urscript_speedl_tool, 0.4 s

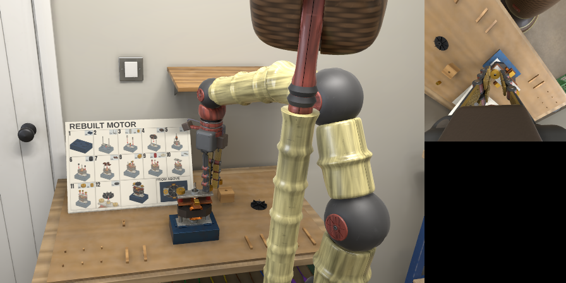R 17 585 1060, 1 100 1, -46 1 -89, 23. Base. Camera 766, 2 39 92, 100 -5 0

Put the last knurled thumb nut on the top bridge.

speedl(in_tool([0.000, -0.001, 0.001, 0.00, 0.00, 0.57]), a=5)
rq_move(230)
set_base([0.000, 0.000, 0.000])
